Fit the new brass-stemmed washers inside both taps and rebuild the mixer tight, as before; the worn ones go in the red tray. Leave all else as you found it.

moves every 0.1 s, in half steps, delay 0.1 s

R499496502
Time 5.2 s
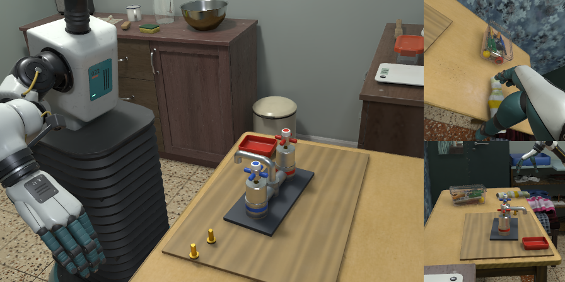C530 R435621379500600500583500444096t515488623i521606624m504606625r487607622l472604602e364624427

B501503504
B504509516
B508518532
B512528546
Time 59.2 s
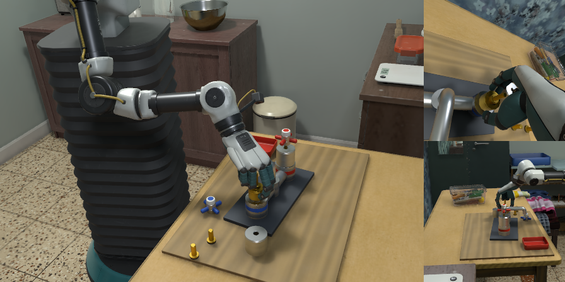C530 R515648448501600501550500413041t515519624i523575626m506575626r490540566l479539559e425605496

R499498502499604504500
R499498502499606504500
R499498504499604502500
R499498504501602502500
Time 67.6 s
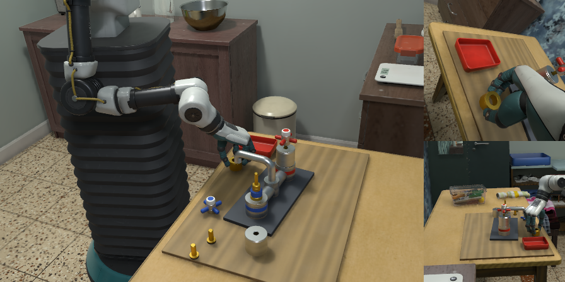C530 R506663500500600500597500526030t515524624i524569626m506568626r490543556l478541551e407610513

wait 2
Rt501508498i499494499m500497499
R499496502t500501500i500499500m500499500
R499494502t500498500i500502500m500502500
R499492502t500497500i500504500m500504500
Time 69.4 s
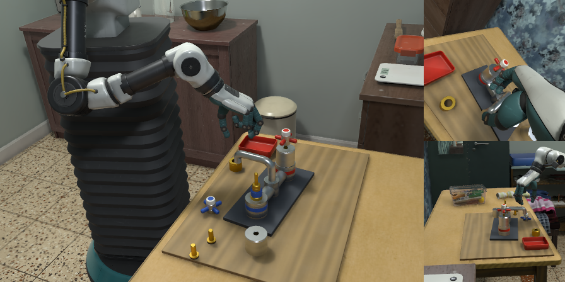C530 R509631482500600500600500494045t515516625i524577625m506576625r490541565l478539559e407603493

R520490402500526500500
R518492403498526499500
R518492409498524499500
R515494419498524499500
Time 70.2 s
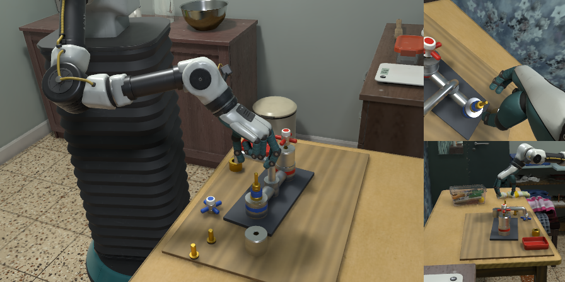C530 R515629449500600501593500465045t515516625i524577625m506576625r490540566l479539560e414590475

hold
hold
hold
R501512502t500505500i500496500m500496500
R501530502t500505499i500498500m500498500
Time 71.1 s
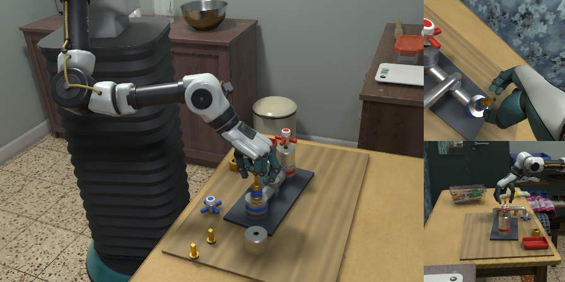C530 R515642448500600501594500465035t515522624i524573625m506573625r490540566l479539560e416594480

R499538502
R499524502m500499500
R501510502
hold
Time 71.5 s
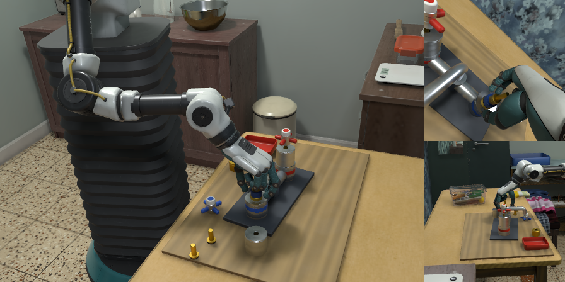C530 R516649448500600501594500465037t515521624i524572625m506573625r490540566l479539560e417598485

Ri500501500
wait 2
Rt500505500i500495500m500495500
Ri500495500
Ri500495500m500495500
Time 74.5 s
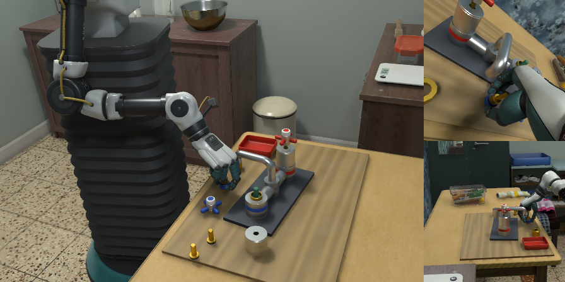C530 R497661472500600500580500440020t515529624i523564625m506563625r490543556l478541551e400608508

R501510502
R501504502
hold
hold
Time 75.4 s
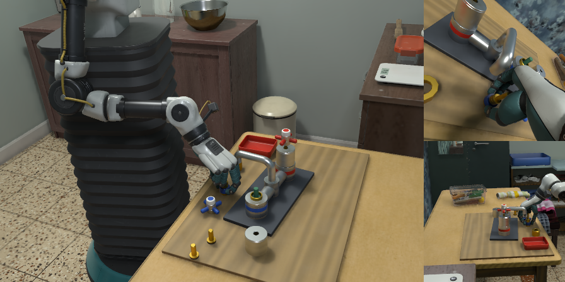C530 R497664472500600500580500440020t515529624i523564625m506563625r490543556l478541551e401608509

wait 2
Rt500505499i500497500m500498500
R499496502t501500500i500499500m500499500
Rt500498500i500502500m500502500
R501494502t500496500i500504500m500504500
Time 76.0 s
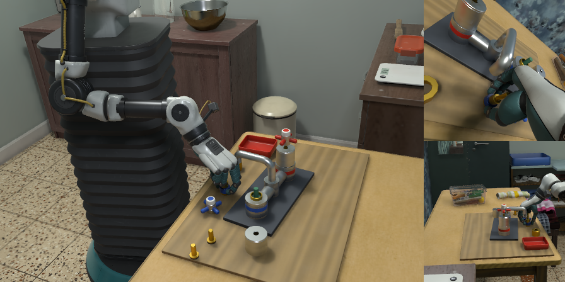C530 R497663472500600500580500440022t516528624i524564626m506564625r490543556l478541551e401608509

R502482501t500493500i500508500m500508500r500499502l500499501
R502464501t500494500m500507500r500497503l500499504
R499440502500498500500t500497500r500498506l500499503
R502418501r500499504l501499505
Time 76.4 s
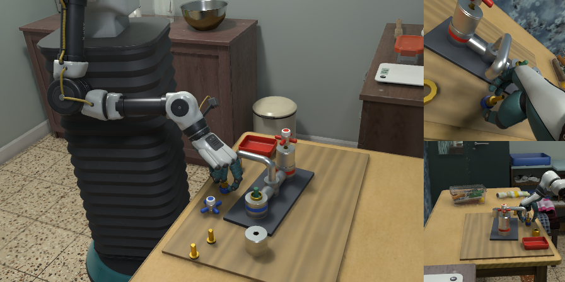C530 R498659472500600500580500440036t515521624i524572626m506572625r490541559l478540554e400608508

R506402493500496500500l501499504
R516398480500494500500r500500502l501499504
R536424454r500500502l500500502
R556452429502496501500r500500502
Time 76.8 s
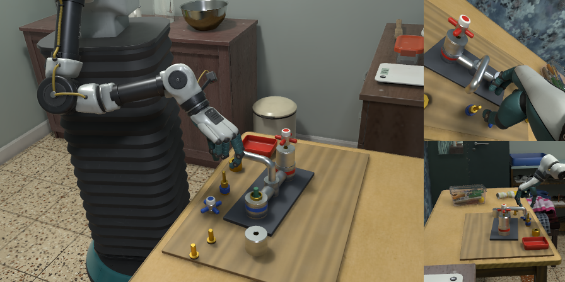C530 R500639469501600500582499443037t515521624i524573626m506573625r490540563l479539559e399603496

R565478419500494500500r500500502l500500501
R562490422500494500500r500500502
R547496439500496500500
R533496458
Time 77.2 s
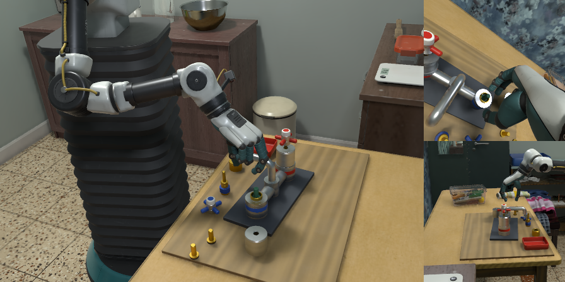C530 R512636453500600501584500446037t515521624i524573626m506573625r490540565l479539560e412598484

R516498480498498499500
R506496495
hold
hold
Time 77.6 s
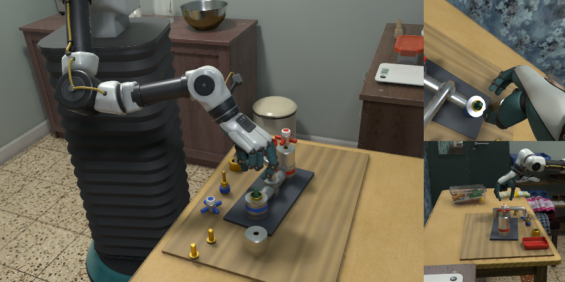C530 R515635448500600500585500447037t515521624i524573626m506573625r490540566l479539560e417597483

R499498502
hold
R499500502t500505500i500494500m500495500
R499514502
R499530504t500505500i500494500m500495500
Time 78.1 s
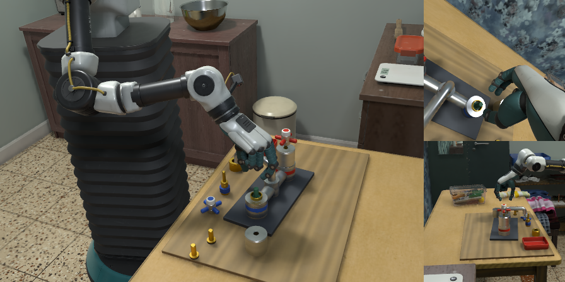C530 R515636448500600500585500447031t515523624i524569626m506570625r490540566l479539560e417597483

R501546504t500502500i500498500m500499500
R501552502t500506499i500496499m500497499r500500499l500500499
R501544502t500501500i500499500m500499500r500500501l501500500
R499530502t500505499i500497499m500497499r500500499l500500499
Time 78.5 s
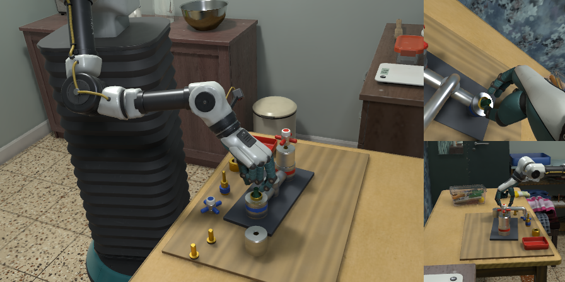C530 R515646448500600500584500446021t516529624i524564625m506566625r490540565l479539559e418600487

Rt499499500i500502500m500500501r500500501l500500501
R499502502
hold
hold
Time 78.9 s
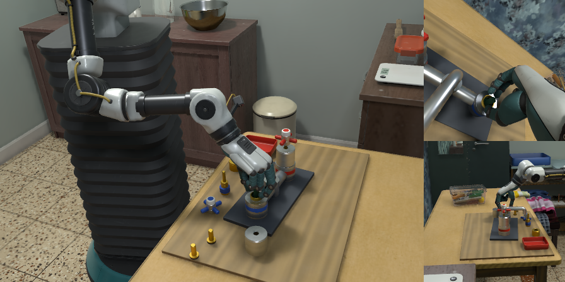C530 R515649449500600500585500447022t515529624i524566625m506566626r490540566l479539560e419601489

Rl500500499
hold
R499496502
R498496501
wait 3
Rt500504500i500496500m500494499
hold
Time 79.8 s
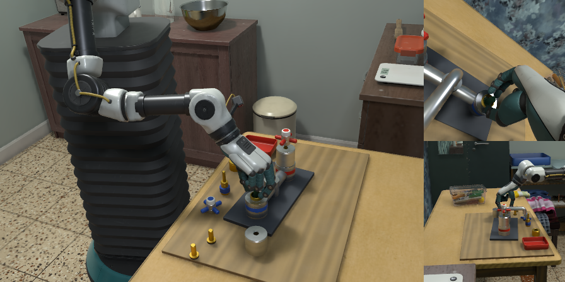C530 R515649448500600500584500446022t515528624i524566625m506566626r490540566l478539559e419601489

Ri500496500m500495500
Rt500503500i500496500m500496500
Rt500503500i500496500m500496500
Rt500503500i500495500m500495500
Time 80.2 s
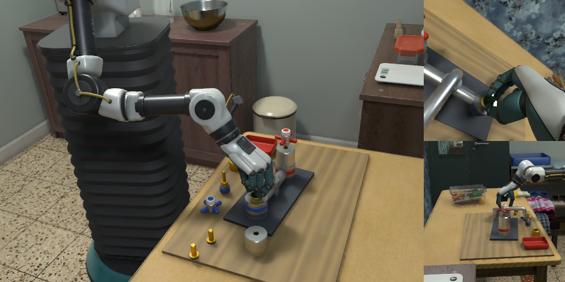C530 R515649448500600500584500446011t515533624i524560625m506559625r490540566l478539559e419601489

Rt500503500i500495500m500495500
Rt500503500i500495500m500495500
Rt500499500i500495500m500500499
Rt500502499i499499499m500498499
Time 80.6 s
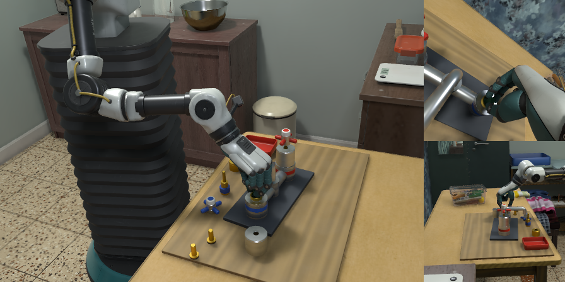C530 R515649448500600500584500447005t515535624i524555626m507554626r490540566l478539559e419601489

Rt500506498i499499498m499497498r500500498l501500498
Rt500505498i499500499m500498499r500500497
R499492502t500504499l501500497
R499484502i500498500r500500497
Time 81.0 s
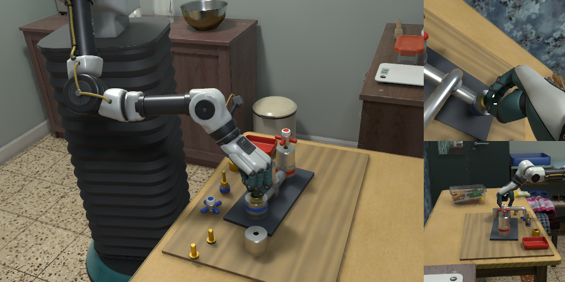C530 R515649448500600500584500446005t515536624i524556625m506554625r490540564l479539557e419601489

R499474502l500501498
R501464502500498500500r499501498
R501452502500490500500
R499436502500480500500
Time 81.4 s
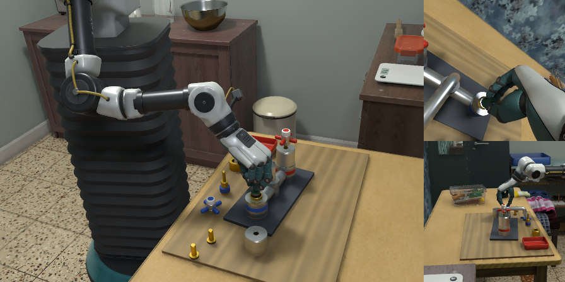C530 R515644449500600500585500448005t515535624i524555625m507554625r490540561l479540555e418600487

R500422506500472500500
R502410515500468500500
R505422539500464500500t500504499r500501499
R510454572500464500500t500505499l500500499
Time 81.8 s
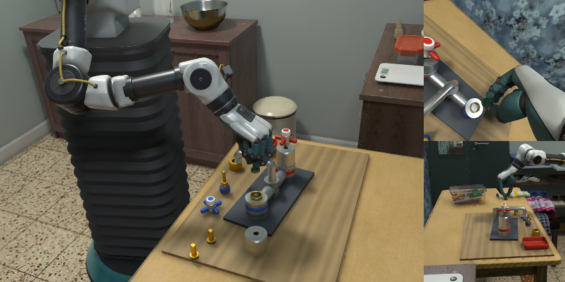C530 R516628450500600500594500466005t515535624i524555625m507554625r490541561l479540555e414591476

R516486594500464500500i499498499m499497499
R519506601500464500500r500500499
R519516601502464501500t500503499m500498499
R517522599502464501500
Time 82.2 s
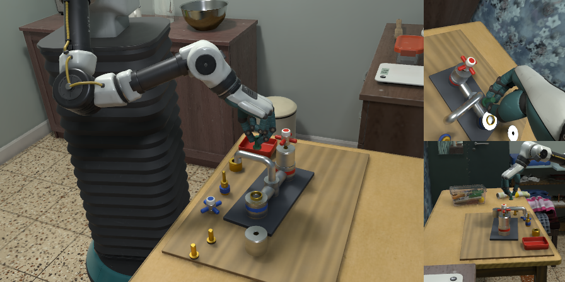C530 R518626469500600500600500492004t515536624i524556625m506554625r490541560l478540554e417595481

R517522599500464500500
R515524598500464500500m500498500r500500501
R518522597500464500500
R516522596500464500500
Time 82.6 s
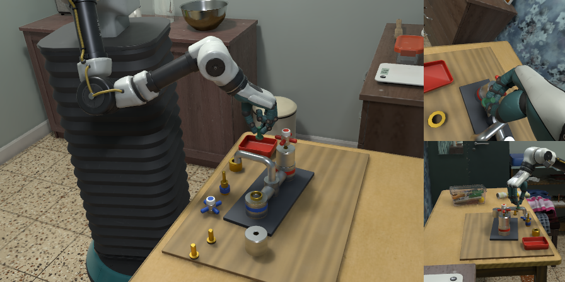C530 R522631489500600500598500518005t515535624i524555625m507554625r490541560l478540554e423605497

R515524598500464500500
R515526598500462500500
R516532588500464500500
R514540575500464500500
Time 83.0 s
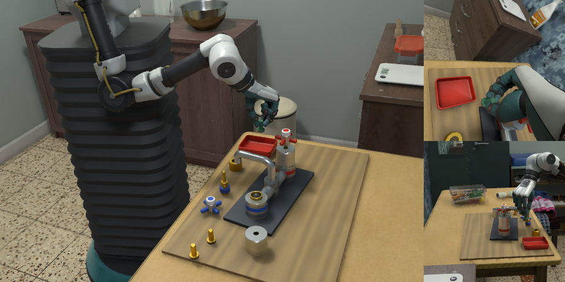C530 R525637510500600500590500544005t515535624i524555625m507554626r490541561l478540554e431611516

R508542552500470500500
R504538530502478501500
R501526513502488501500
R499512504
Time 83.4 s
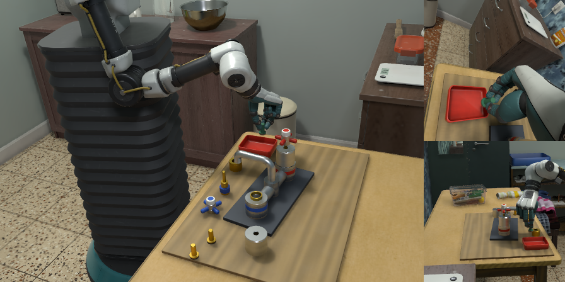C530 R527646519500600500580500560005t515535624i524555625m507554626r490541561l478540554e435611526

hold
hold
hold
R499510504
R498522506
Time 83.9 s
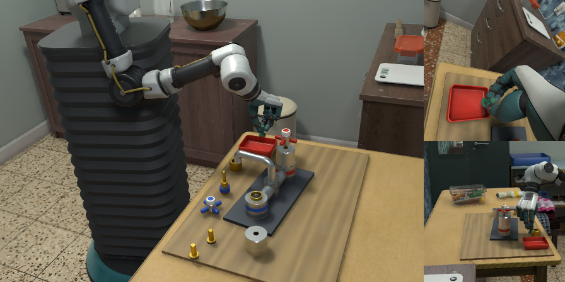C530 R527647519500600500579500561005t515535624i524555625m507554626r490541561l478540554e435611525

R498534506
R500538506
R499536504
R499528502
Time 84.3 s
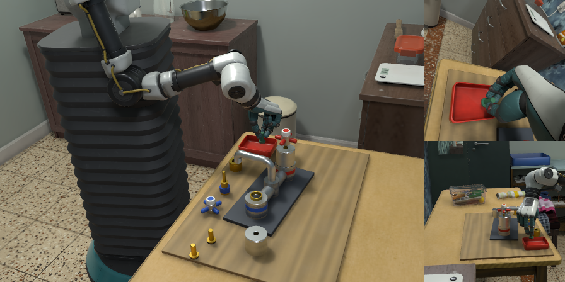C530 R527654520500600501579500561005t515535624i524555625m507554626r490541561l478540554e435611527

R499520502
R499512502
R499508502i500499500m499498499l501500501
R499504502
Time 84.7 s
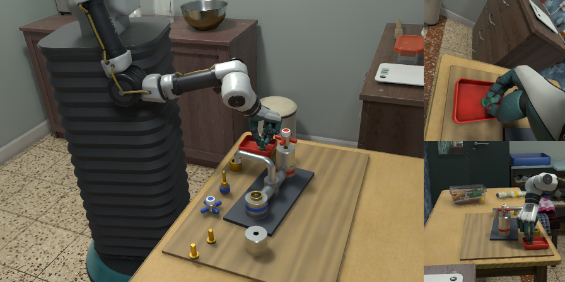C530 R527659520500600501579500561005t515535624i524555625m507554626r490541561l478540554e434611527

R499502502
hold
R499498502
hold
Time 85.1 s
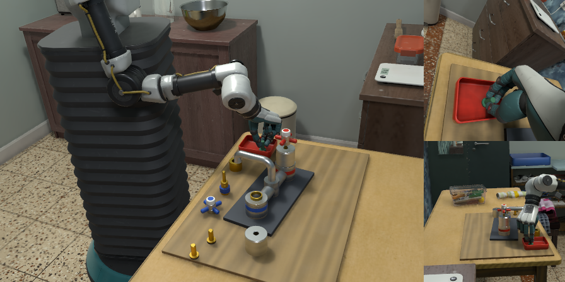C530 R527660520500600501579500561004t515535624i524556626m506554625r490541561l479540555e434611527

hold
R499496502t500502500
Rt500499500i500499500m500499500
R499494502t500498500i500502500m500502500
R499492502t500496500i500505500m500505500
R499482502t500492500i500510500m500513500r500500501l500500501
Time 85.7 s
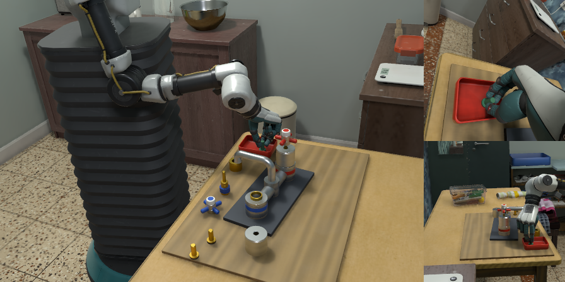C530 R527660520500600501579500561006t515534624i524556626m506554626r490541561l479540555e434611527

R499468502t500494500m500510500r500500502l500500502
R499446502498508499500t500497500r500499503
R499426502498516499500r500499503l500500502
R499408502500526500500r500500502l500500502
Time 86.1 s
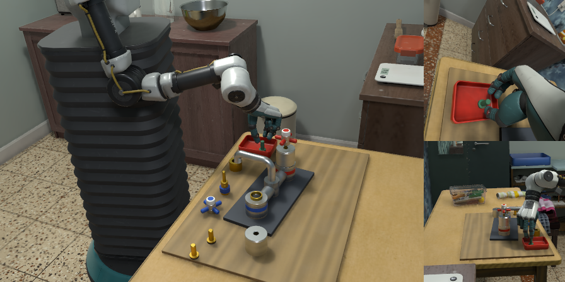C530 R527654520500600500581500559023t515527624i524566626m506566625r490541563l479540557e434611527

R497402497500534500500m501500500r500500502
R488408478500538500500
R476426453500538500500l500499501
R465454427499538502500
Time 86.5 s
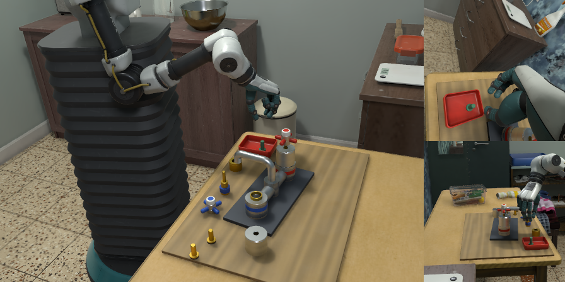C530 R526635518501600500592499540023t515528624i524566626m506566625r490540566l478540559e434612530

R459478413499538502500
R456496408500538500500l501500500
R456504408500538500500
R456506408500538500500
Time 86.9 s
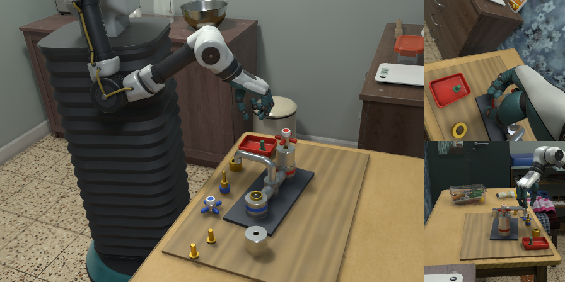C530 R518629501500600500599500513023t515528624i524566626m507566625r490540566l478539559e423611514

R455506410500538500500
R456506408500540500500
R457508411500538500500
R456508408498538499500
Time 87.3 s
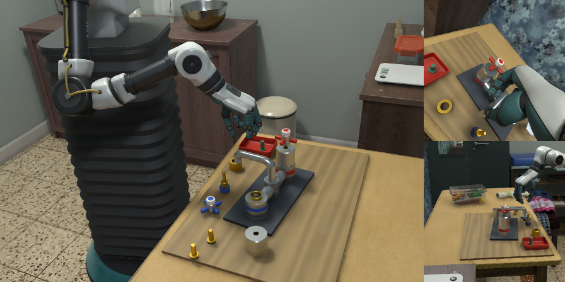C530 R509631481500600501599500485023t515528624i524566626m507566625r490540566l479539559e408602492

R456508408498540499500
R456508406500540500500
R458506409500538500500
R458506409499538502500
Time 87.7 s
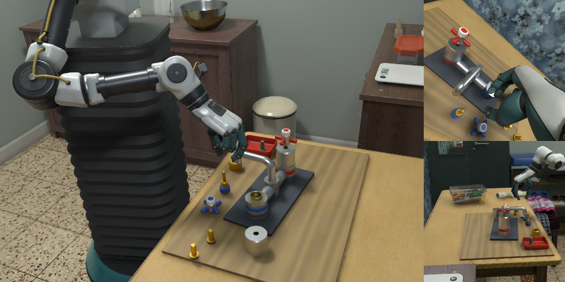C530 R499633461500600500591500458023t515528624i524566626m507566625r490540566l479539559e396585473

R458508409500540500500
R458508409500540500500
R456508408500540500500
R458510409500538500500
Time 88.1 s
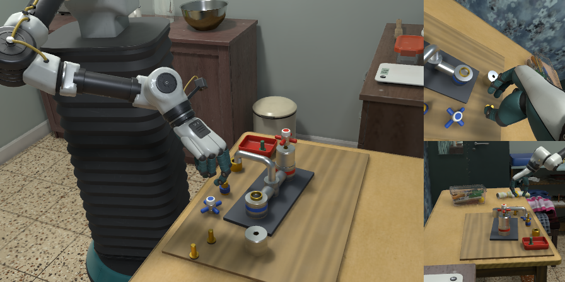C530 R490635441500600500576500435023t515528624i524566626m507566625r490540566l479539559e394562459

R460514409498538499500
R465522425498538499500
R472532446500534500500
R478538467500526500500
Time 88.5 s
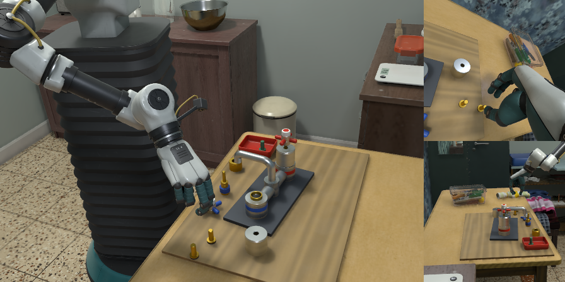C530 R482639423501600500555499417023t515528624i524566626m507566625r490540566l479539559e395555456

R489538482499520502500
R497530495499514502500
hold
R501500502
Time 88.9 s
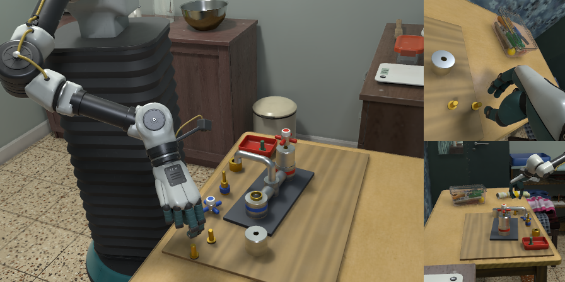C530 R479647417500600501542501409023t515528624i524566626m507566625r490540566l479539559e395574466

hold
hold
R499512502
R499530502
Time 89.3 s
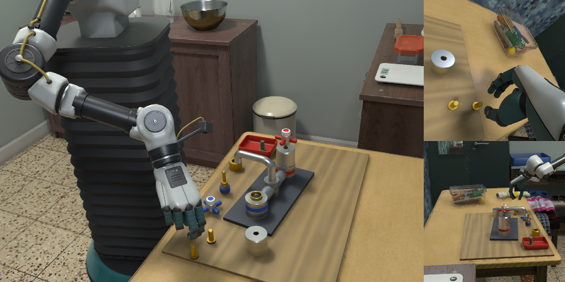C530 R479648417500600500541500409023t515528624i524566626m507566625r490540566l479539559e395575466

R501546502
R501552502
R501546502
R501530502
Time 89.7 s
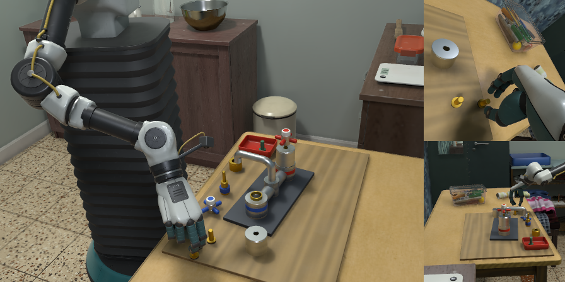C530 R479658417500600500541500409023t515528624i524566626m507566625r490540566l479539559e398585473

R499512502
R499502502
hold
hold
R501496502
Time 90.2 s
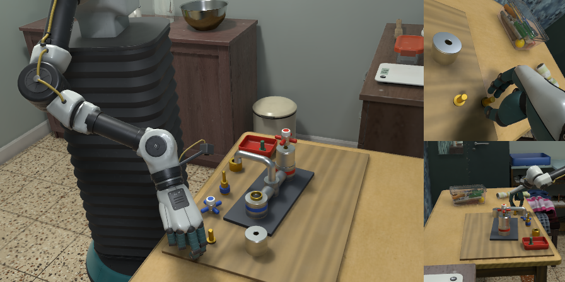C530 R479661417500600500541500409023t515528624i524566626m507566625r490540566l479539559e400589476

hold
hold
R501496502
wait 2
Rt500505500i500494500m500495500
hold
Ri500494500m500494500
Rt500504500i500494500m500494500
